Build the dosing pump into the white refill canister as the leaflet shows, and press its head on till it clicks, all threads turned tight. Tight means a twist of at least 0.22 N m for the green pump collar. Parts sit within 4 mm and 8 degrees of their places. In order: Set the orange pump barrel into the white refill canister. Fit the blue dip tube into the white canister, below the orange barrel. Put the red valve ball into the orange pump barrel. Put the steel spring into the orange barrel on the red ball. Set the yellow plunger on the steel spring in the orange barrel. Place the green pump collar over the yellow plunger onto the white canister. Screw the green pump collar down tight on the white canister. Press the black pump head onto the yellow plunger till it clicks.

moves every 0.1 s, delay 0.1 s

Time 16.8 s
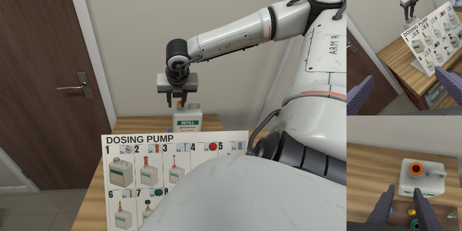C536 R503585386502585552600499498039e572502334 L410555253536548580584521450128e409583160 E442535

R482529470502514501500e453496516
R487532479501511501500
R493527489500507501500
R498519496500503501500
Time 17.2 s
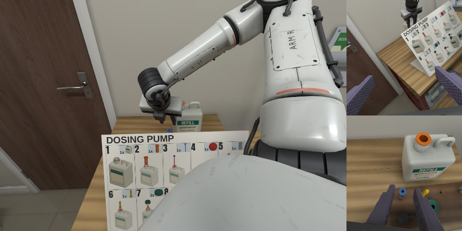C536 R496599374513584553598500478039e550501342 L410555253536548580584521450128e409583160 E442535

R500510499
R500503500
hold
hold
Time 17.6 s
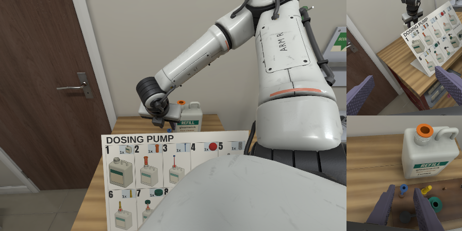C536 R496601373512584553597500477039e548502343 L410555253536548580584521450128e409583160 E442535

R501505503
R502510506
R502515509
R503517511
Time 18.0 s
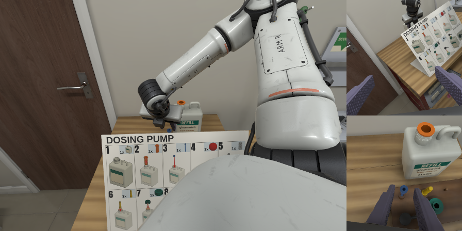C536 R496604375512584553597500477039e548503343 L410555253536548580584521450128e409583160 E442535

R503515510
R502510507
R501505503
hold
